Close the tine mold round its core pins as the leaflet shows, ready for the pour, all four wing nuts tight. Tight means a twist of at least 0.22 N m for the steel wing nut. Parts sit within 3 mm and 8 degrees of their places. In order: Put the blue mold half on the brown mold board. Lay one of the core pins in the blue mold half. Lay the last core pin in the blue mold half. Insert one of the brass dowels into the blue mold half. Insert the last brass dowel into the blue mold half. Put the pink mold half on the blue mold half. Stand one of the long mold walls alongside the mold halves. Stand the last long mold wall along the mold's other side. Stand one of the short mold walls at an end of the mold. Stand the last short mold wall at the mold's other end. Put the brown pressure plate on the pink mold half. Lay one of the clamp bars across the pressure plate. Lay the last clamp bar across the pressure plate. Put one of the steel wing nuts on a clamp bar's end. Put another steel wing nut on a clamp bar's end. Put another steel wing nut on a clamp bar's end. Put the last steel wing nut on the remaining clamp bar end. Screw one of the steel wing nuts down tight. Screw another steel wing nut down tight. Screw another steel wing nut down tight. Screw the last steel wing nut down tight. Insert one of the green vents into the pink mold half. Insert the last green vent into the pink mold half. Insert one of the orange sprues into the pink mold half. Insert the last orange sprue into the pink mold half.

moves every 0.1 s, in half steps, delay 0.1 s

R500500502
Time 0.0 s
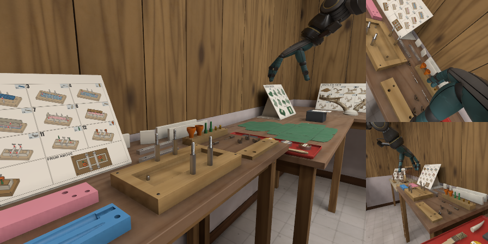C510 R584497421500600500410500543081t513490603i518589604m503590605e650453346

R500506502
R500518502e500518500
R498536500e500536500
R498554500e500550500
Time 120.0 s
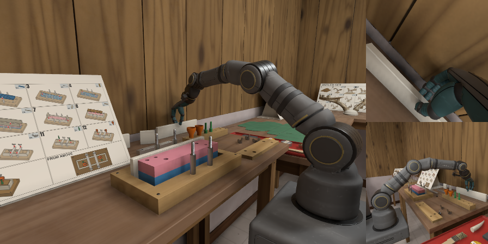C510 R496546496500600500426500567011t513527604i520550605m506551605e558496414

Rt500499500i500501500m500495500
Rt500504499i499497499m500499499
Rt501511497i499493498m499497498
Rt502518494i498491497m499494497
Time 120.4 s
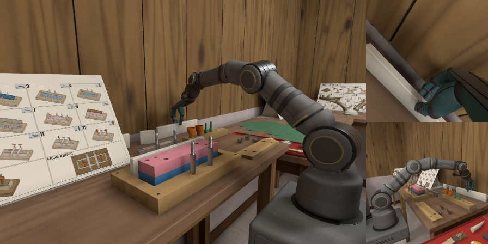C510 R496546496500600500426500567010t513526605i520549605m506548605e558496414

Rt502518494m499493497
Ri498490496m499492496
hold
hold
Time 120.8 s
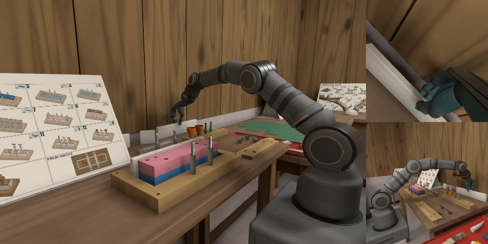C510 R496546496500600500426500567007t513529604i519548605m505548605e558496414

R502496500
R502480498
R505460490
R516438463
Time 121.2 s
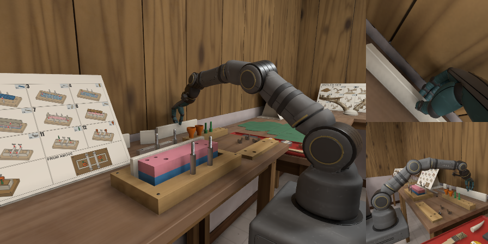C510 R496545496501600500426500567007t513528604i520548605m505548605e558496414

R529426435
R538430403
R542440384
R540452369
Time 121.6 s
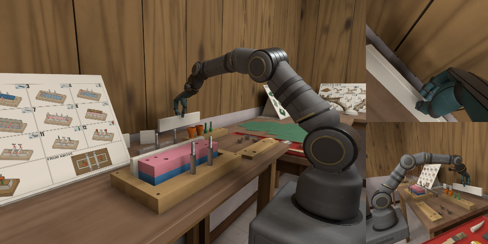C510 R500534487500600500426500567007t513528604i520548605m505548605e563486405

R534458363
R524460362
R516462361
R506460362t501517494m500493497
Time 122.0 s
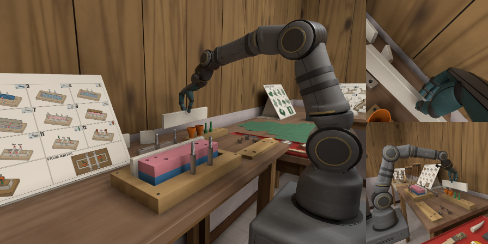C510 R506526464500600501426499567007t513528604i520548605m505548605e577475387

R500460361
R494460361
R492464358
R490468358
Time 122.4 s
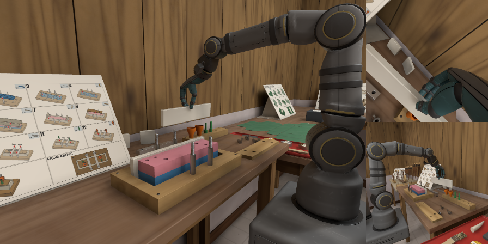C510 R507520439500600500426500567007t512528604i520548605m505548605e591472377

R493474356498500500500
R497482357
R501490355
R507502358
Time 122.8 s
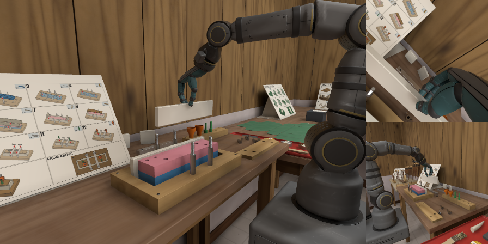C510 R506515414500600500426500567007t512528604i520548605m505548605e600473371

R510514360
R516532369
R518546383
R515554417
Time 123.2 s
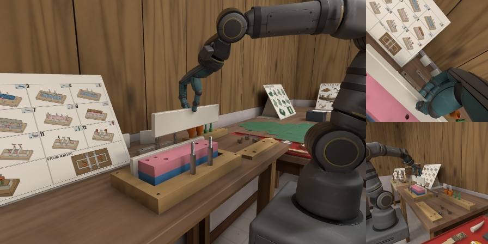C510 R507517390500600500426500567007t512528604i520548605m505548605e607474367

R509552453
R504536480
hold
hold
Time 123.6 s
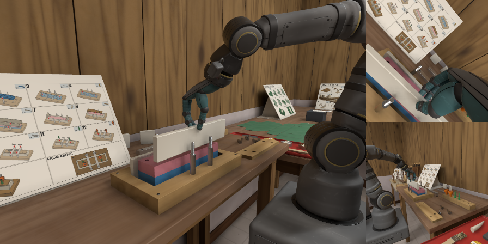C510 R509526378500600500426500567007t512528604i520548605m505548605e609475366

hold
hold
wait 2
R499500506
hold
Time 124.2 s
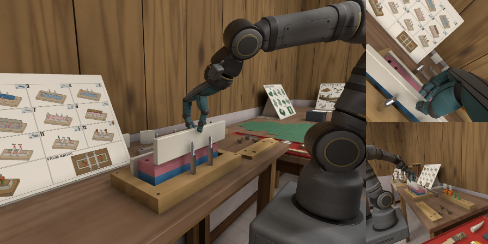C510 R509526378500600500426500567007t512528604i520548605m505548605e609475366

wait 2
R500498502
hold
R498498502
R492502499498504498500
R488508497496508496500
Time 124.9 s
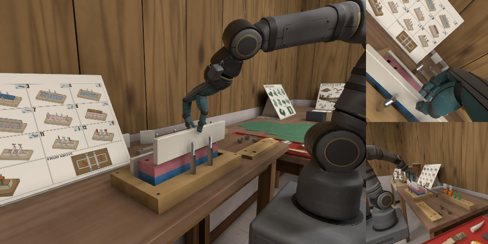C510 R509526378500600500426500567007t512528604i520548605m505548605e609475366

R488522499
R492534501
R496542504
R495540506
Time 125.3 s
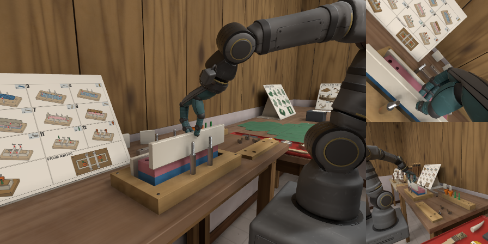C510 R508530378502600498428503570007t512528604i520548605m505548605e605474366

R498536504
R498530504
R500522502
R500516502
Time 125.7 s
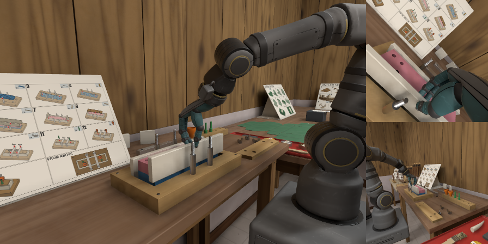C510 R507537378502600498429503570007t512528604i520548605m505548605e604474366

R504510504
R505504509
R507500511
R507500509
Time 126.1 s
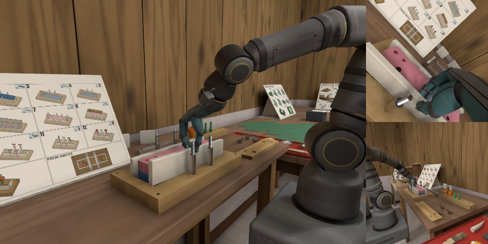C510 R507539378502600498428503570007t512528604i520548605m505548605e604474366

R505502507
R502504502
R498504502
R498504500
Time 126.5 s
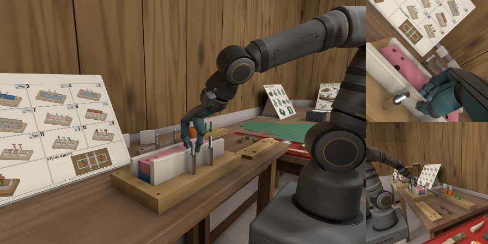C510 R508539379502600498428503570007t512528604i520548605m505548605e605474366

R498502500
hold
hold
Rt503517493
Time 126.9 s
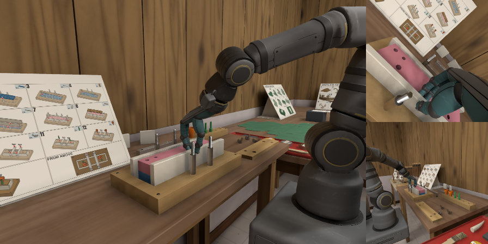C510 R508540379502600498428503570007t512528604i520548605m505548605e604474366

hold
Rt502513495i499492497m500494497
Rt500504499i500497499m500498499
Rt500499500i500501500m500501500
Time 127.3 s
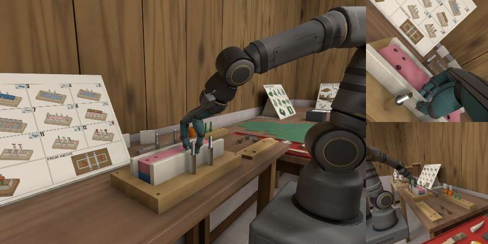C510 R508540379502600498428503570007t512528604i520548605m505548605e604474366

Rt500499500i499502500
Rt500499500i499502500m500502500
Rt500497500i500505500m500504500
Rt500493500i500509500m500508500
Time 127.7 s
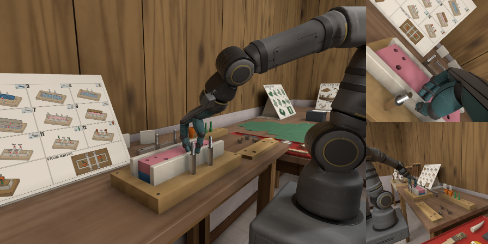C510 R508540379502600498428503570011t512526604i519550605m505550605e604474366

Rt500494500
hold
Rt501499500
R500496502
R500478502
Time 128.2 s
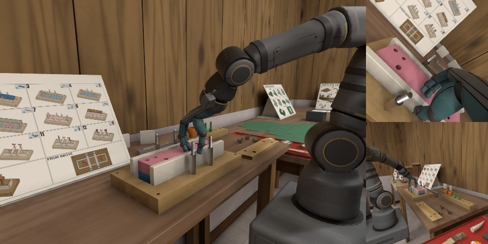C510 R508540379502600498428503570025t512520604i520558605m505558605e604474366

R497454506
R490432523500502500500
R477424546500506500500
R459436584500512500500
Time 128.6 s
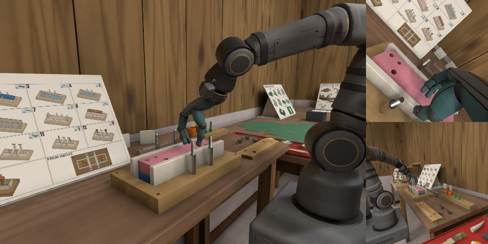C510 R507533379502600498429503570025t513520604i520558605m505558605e605474366

R444456617500520500500
R433478640502526500500
R430494650502532502500
R430506652504534502500
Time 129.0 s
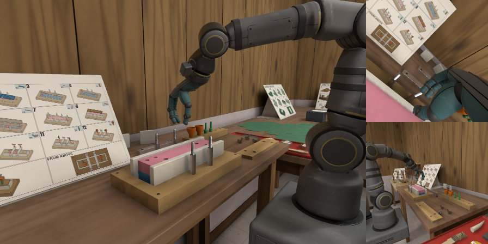C510 R499524397502600498436503577025t513520604i520558605m505558605e594472370

R430512652504536502500
R428516649504536502500
R427518647502536502500
R425518647502532502500
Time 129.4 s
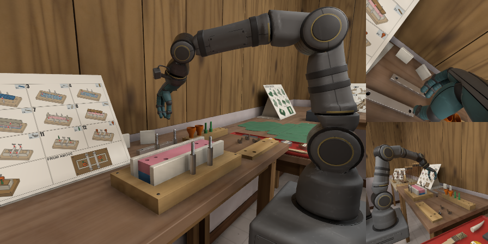C510 R486526423502600499453502588025t513520604i520558605m505558605e576474381

R423520643502526502500
R426530629504518502500
R434544610504512502500
R454556574
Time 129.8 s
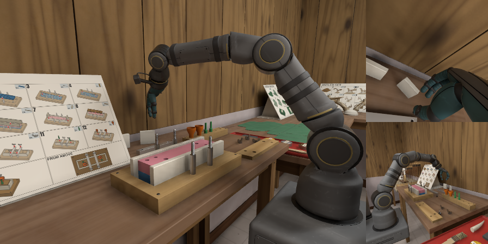C510 R473529447501600499469502595025t513520604i520558605m505558605e556485394

R474558542
R488542515
hold
R498506502500500502500
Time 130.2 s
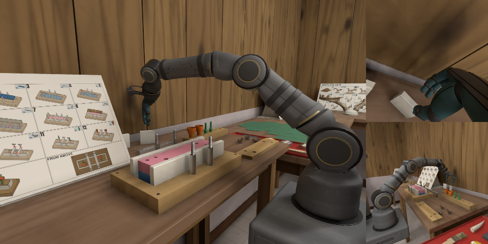C510 R467538457501600500471500596025t513520604i520558605m505558605e548494399

hold
hold
R502512500
R502524500
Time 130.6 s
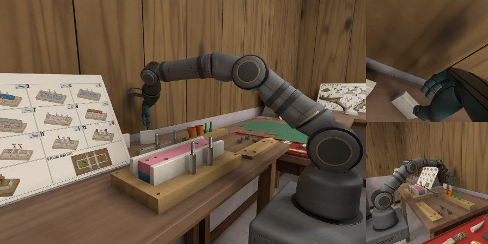C510 R467539457500600500471500596025t513520604i520558605m505558605e548495399

R502534500
R500534500
R500524500
hold
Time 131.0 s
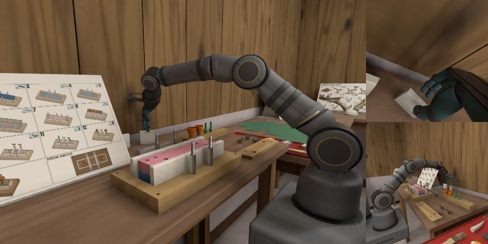C510 R467544457500600500472500596025t513520604i520558605m505558605e548494399

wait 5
R502498500
hold
hold
hold
Rt500505500i500495500m500495500
hold
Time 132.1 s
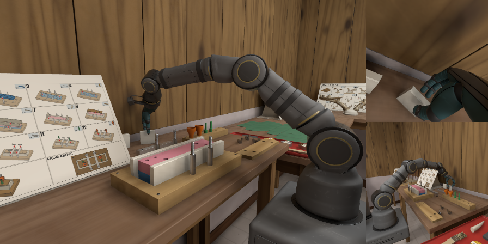C510 R467546457500600500471500596025t513520604i520558605m505558605e548494399

Rt500505500i500495500m500495500
Rt500504500i500495500m500495500
Rt500504500i500495500m500495500
Rt500504500i500495500m500495500
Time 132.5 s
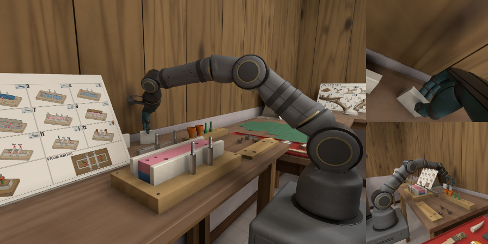C510 R467546457500600500471500596013t513526604i520552605m505552605e548494399

Rt499500500i500494500m500499500
Rt500502499i500499499m500499499
Rt500506498i500498498m500497498
Rt501511497i499497498m500496498
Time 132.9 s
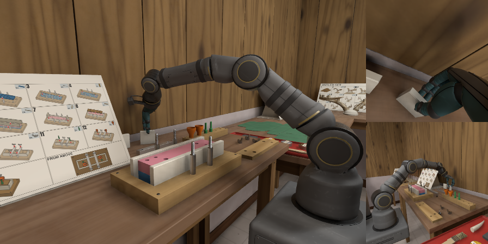C510 R467546457500600500471500596010t513526605i520548606m505549605e548494399

Rt501512497i499496499m500495498
Rt501511497i499495499
R502490500t501510497
R504472498
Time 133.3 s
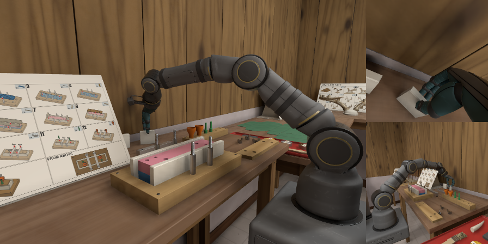C510 R467546457500600500471500596008t513529604i520549605m505549605e548494399

R517450488
R539434470
R564428448500508500500
R580430430500522500500
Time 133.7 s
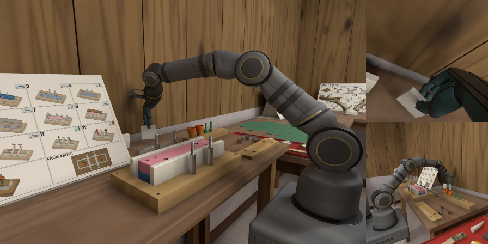C510 R469539455500600500471500596008t513529604i520549606m506549605e551491397

R589438417500538500500
R590448409498550500500
R592458405498558498500
R591466401498560498500
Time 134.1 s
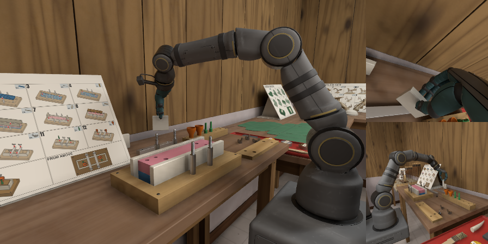C510 R483528441499600500489500599008t513529604i520549606m506549605e563479387

R593472401498562498500
R596474403500562498500
R602476408498562498500
R607476415498560498500
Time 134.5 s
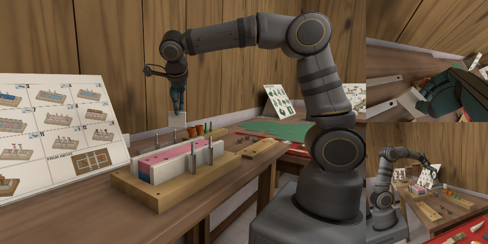C510 R500523424499600500525500597008t513529604i520549606m506549605e573475380

R606486428498558498500
R596502444498552498500
R572522461498542498500
R544538478498530498500
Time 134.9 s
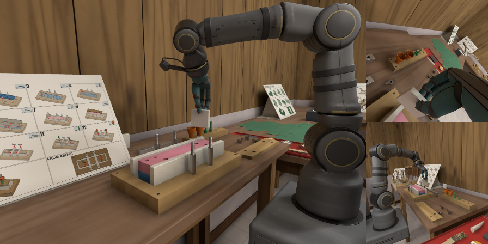C510 R518520411499600500556501583008t513529604i520549606m506549605e583472376

R521538490498518498500
R508524499
R502510500500504498500
hold
